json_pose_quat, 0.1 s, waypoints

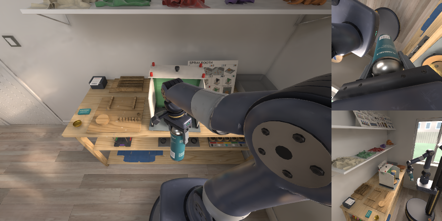R 299 98 295, -22 -14 -97, 69 68 -25, 65. Base. Head 0 49. Camera 18 154 786, 66 0 -75, 0 -100 0
{"arm": {"position": [0.299, 0.098, 0.295], "rotation": [0.077, -0.387, -0.913, 0.106], "gripper": 0.065}, "base": [0.000, 0.000, 0.000], "head": [0.001, 0.849]}

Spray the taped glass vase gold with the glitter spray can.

{"arm": {"position": [0.300, 0.107, 0.235], "rotation": [0.103, -0.399, -0.905, 0.109], "gripper": 0.055}, "base": [-0.001, 0.000, 0.000], "head": [0.009, 0.852]}
